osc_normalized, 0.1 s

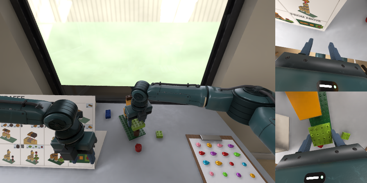R 510 25 842, 21 10 -97, 46 -89 1, 62. L 322 201 849, 0 -1 -100, 1 -100 1, 52. Base. Camera 119 4 1253, 85 4 -52, 4 -100 0

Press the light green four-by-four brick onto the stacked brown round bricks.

[0.001, -0.003, -0.007, 0.000, 0.000, 0.000, 0.04, 0.000, 0.000, 0.000, 0.000, 0.000, 0.000, 0.05, 0.000, 0.000, 0.000]
